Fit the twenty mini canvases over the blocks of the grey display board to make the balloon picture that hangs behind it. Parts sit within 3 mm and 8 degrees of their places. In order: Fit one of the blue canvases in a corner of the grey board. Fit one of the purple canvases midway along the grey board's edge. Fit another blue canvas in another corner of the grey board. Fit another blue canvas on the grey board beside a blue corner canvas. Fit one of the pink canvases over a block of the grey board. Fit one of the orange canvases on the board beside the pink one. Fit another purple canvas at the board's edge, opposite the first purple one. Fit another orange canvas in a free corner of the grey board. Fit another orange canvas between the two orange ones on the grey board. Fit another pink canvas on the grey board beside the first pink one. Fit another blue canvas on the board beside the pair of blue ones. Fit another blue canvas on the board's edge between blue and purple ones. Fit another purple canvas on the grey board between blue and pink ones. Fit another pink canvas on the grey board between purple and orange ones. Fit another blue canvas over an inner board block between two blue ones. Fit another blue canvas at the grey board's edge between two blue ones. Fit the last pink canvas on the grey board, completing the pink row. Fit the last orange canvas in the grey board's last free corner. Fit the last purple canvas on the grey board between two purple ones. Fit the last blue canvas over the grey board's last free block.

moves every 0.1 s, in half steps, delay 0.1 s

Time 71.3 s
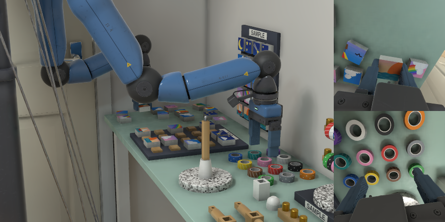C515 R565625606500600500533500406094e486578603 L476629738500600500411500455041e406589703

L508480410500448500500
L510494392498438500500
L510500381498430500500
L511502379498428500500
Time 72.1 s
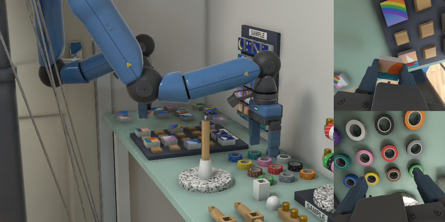C515 R565625606500600500533500406094e486578603 L481625691500600501486501401041e405589704

L509514395498438500500
L507518422498452500500
L505518450498470500500
L504512474498486500500
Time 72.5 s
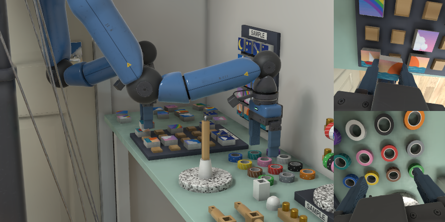C515 R565625606500600500533500406094e486578603 L483627672500600501526501404041e411589701

hold
L498502500
hold
hold
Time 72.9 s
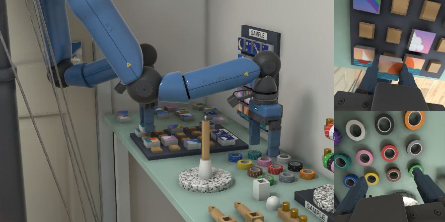C515 R565625606500600500533500406094e486578603 L483629670500600500530500405041e412589701

L500510502
L500522502
L498526502
L498524502
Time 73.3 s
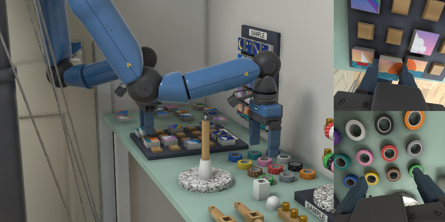C515 R565625606500600500533500406094e486578603 L483632670500600500530500405041e411589701

L500520500
L500516500
L500514500
L500512500
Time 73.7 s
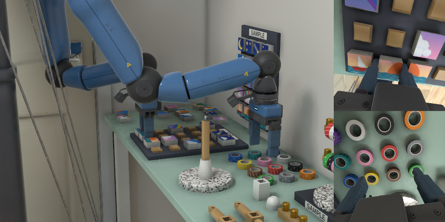C515 R565625606500600500533500406094e486578603 L483636670500600500530500405041e410589702

hold
L500506500
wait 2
L500500500
hold
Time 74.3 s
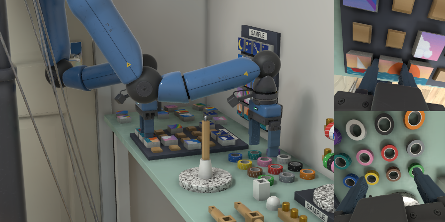C515 R565625606500600500533500406094e486578603 L483637670500600500530500405041e410589702

hold
hold
L500500500500500500510
L500500500500500500505
hold
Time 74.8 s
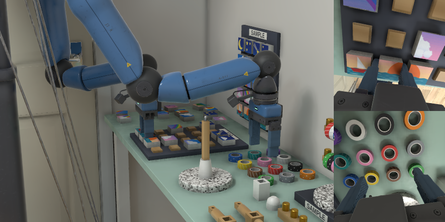C515 R565625606500600500533500406094e486578603 L483637670500600500530500405041e410589702

hold
hold
hold
L500494500
L500474500
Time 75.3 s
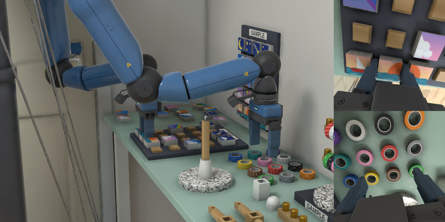C515 R565625606500600500533500406094e486578603 L483637670500600500530500405046e410589702

L497454503
L492450517500498500500
L488458534
L478476561500498502500
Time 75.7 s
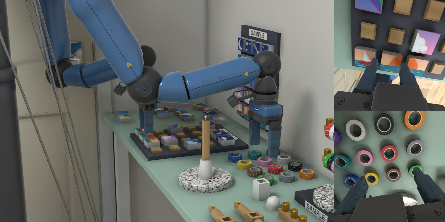C515 R565625606500600500533500406094e486578603 L482629672501600500530500405046e410589702

L469492585500496502500
L463500602500494500500
L458500612
L458500614502496500500
